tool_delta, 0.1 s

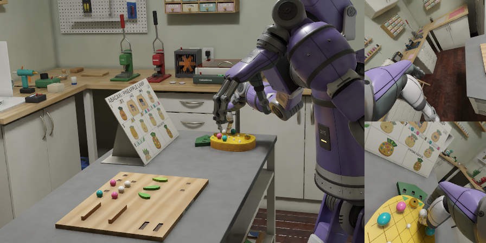R 154 652 2249, -2 100 3, -77 -4 64, 6, tips 15 31 124, 16 60 125, 7 45 63, -10 43 56. L 117 288 1125, 0 100 0, 93 0 37, 96, tips 15 12 123, 21 -106 124, 4 -106 125, -13 -107 122. Base. Camera 1569, -1 26 97, 100 4 0

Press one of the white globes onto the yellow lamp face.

R500499510500500500494t505536483i508464480m500500500r500501499 L500500500 B500500500
